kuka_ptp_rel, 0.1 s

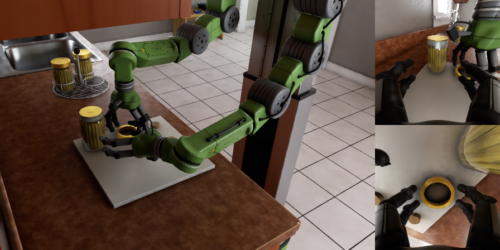R joints -7 -18 80 36 138 122 -157, 498 -150 938, -1 0 -100, 53 -85 0, 79, tips 19 -48 147, 18 47 147, -18 47 147, -18 -48 147. L joints -1 4 37 44 106 -90 23, 584 -50 996, 22 -95 -21, -97 -22 0, 94, tips 18 55 146, 18 -55 147, -18 -55 147, -18 55 147. Torso joints 803. Base. Camera 985 682 1555, -57 -63 -53, -76 65 4

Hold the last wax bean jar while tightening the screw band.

R: PTP_REL {A1 0.00, A2 0.02, A3 -0.11, A4 -0.01, A5 0.08, A6 -0.15, A7 0.09}
L: GRIP(94.1)
